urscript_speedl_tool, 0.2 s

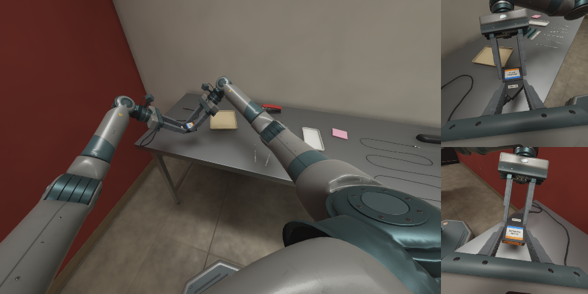R -154 461 622, -68 67 -32, -42 0 91, 60. L -196 459 600, 70 63 32, 42 0 -91, 46. Camera 1431, 0 70 71, 100 0 0

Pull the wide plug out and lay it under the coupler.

speedl(in_tool([0.003, 0.001, 0.000, 0.00, 0.02, 0.00]), a=5) # right
rq_move(156) # right
speedl(in_tool([-0.032, 0.000, -0.038, 0.00, 0.00, 0.00]), a=5) # left
rq_move(183) # left
